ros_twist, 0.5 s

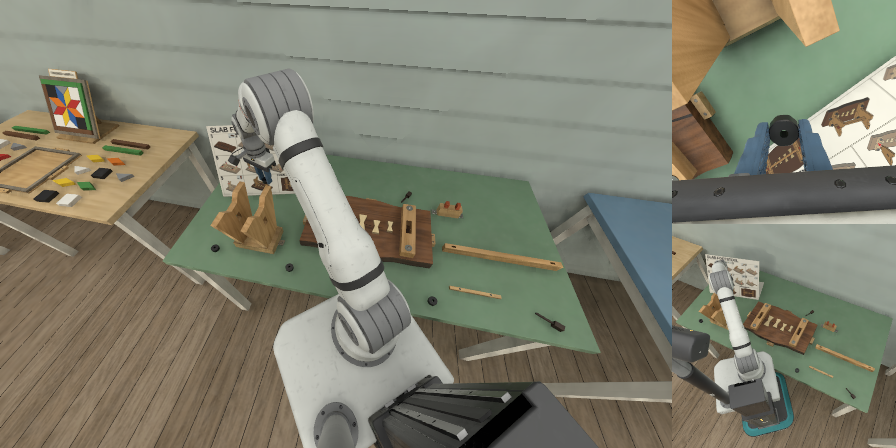R 688 61 180, 2 0 -100, 85 52 1, 29. Base. Camera -12 116 777, 52 -27 -81, -46 -89 0

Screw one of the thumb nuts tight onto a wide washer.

twist: {linear: {x: -0.120, y: -0.234, z: -0.027}, angular: {x: 0.00, y: 0.01, z: 0.32}}
gripper: {position: 0.000}
cmd_vel: {linear: {x: 0.000, y: 0.000}, angular: {z: 0.000}}
